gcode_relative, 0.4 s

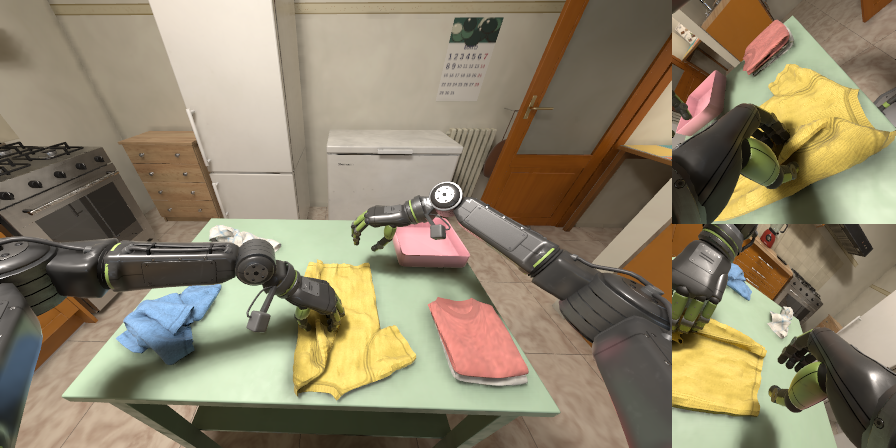R 569 -68 918, 8 33 -94, 18 92 34, 34, tips 15 22 124, 21 71 125, 4 71 125, -12 72 122, -28 74 109. L 386 46 829, 0 1 -100, -10 100 1, 35, tips 15 -22 124, 21 -71 125, 4 -72 125, -13 -72 122, -27 -74 109. Base. Camera 111 2 1311, 81 2 -58, 2 -100 0

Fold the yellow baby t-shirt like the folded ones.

T1 G91 G1 X0.0 Y0.0 Z0.0 A0.0 B0.0 C0.0 S34.4
T2 G91 G1 X1.5 Y-1.0 Z1.0 A0.0 B0.0 C0.0 S34.7
